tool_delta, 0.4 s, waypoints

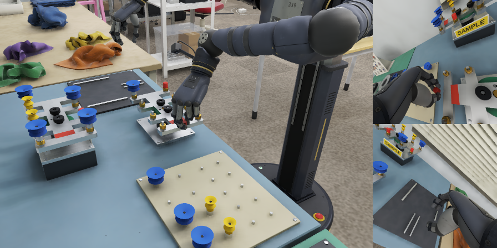R -213 365 1188, 1 100 0, -87 0 -49, 37, tips 15 21 124, 24 72 125, 6 73 125, -10 40 66, -21 39 59. L -2 461 766, -1 100 0, 55 1 84, 8, tips 14 -34 124, 24 -57 126, 6 -57 125, -10 -42 57, -22 -41 51. Base. Camera 547, 0 52 85, 100 -1 0

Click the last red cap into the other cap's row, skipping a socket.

R500500500500500500501t500500500i500500500m500500501r500500500l499500500 L544575472499500538492t501490497i499507497m500503499r500500500l500500500
